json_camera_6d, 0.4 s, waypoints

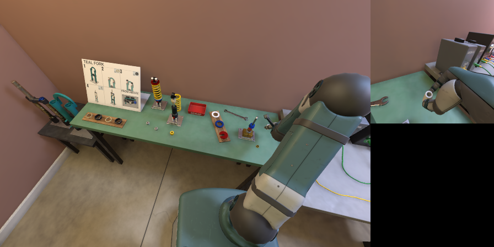R 486 17 859, -14 11 98, 94 -30 17, 8, tips 15 30 124, 16 61 126, 7 44 63. Base. Camera 798, 0 -60 -80
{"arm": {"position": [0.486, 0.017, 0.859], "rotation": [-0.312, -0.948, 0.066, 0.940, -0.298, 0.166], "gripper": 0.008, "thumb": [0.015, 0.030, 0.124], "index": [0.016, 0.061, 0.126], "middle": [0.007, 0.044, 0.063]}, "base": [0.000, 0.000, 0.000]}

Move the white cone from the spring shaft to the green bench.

{"arm": {"position": [0.502, 0.062, 0.915], "rotation": [-0.273, -0.957, 0.100, 0.950, -0.251, 0.187], "gripper": 0.000, "thumb": [0.016, 0.040, 0.122], "index": [0.017, 0.049, 0.122], "middle": [0.007, 0.044, 0.063]}, "base": [0.000, 0.000, 0.000]}
